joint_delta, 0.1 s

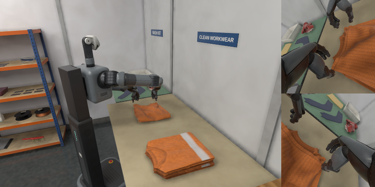R joints 69 46 -81 83 90 -44 -16, 635 -85 76, -6 -12 -99, 46 88 -14, 50, tips 17 14 123, 27 80 124, 6 80 124, -16 80 121. L joints 34 32 -64 118 16 -100 91, 465 24 84, -14 -4 -99, -95 -28 15, 49, tips 17 -14 123, 27 -79 124, 6 -80 125, -16 -80 121. Torso joints 694. Base. Camera -513 -1190 791, 61 70 -38, 74 -67 -6

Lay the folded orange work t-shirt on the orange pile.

R499490494487493497512501t500500500i500500500m500500500r500500500 L489472504473491474547501t500500500i500500500m500500500r500500500
